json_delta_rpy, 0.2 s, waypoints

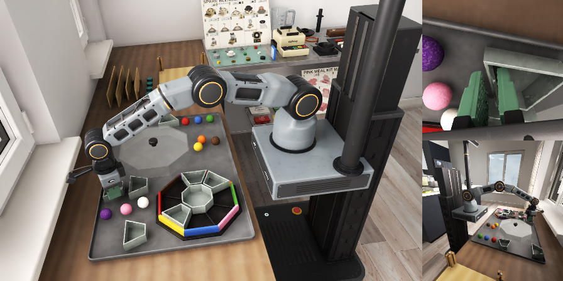R 667 116 38, 0 0 -100, 38 -92 0, 14. Base. Camera 419 869 753, -7 -80 -59, -99 12 -5

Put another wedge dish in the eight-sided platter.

{"arm": {"position": {"x": 0.1, "y": 0.1, "z": -1.0}, "rotation": {"roll": 0.0, "pitch": -0.1, "yaw": 0.0}, "grip": 0.02}}
